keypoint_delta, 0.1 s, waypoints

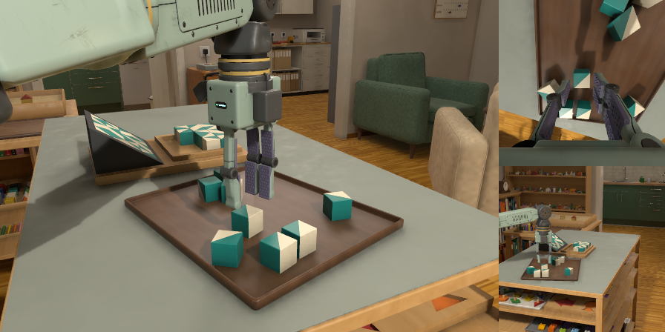R -7 203 490, 0 100 0, 66 0 75, 40. Base. Camera 272, -1 33 94, 100 2 0

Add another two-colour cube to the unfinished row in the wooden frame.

R500500500501501500500501500 B499500500
